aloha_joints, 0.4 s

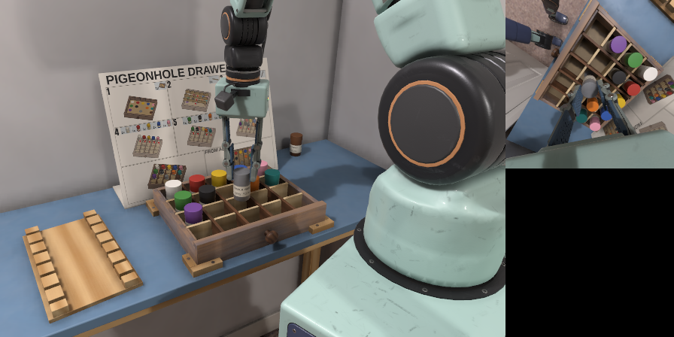R joints 18 31 -5 114 5 36 29, 440 -171 127, 0 1 -100, 83 55 0, 34. Torso joints 405. Camera -44 377 489, 57 -69 -44, -76 -65 2
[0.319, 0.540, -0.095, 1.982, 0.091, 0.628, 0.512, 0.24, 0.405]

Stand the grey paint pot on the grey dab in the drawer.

[0.323, 0.558, -0.093, 1.985, 0.095, 0.606, 0.506, 0.01, 0.405]
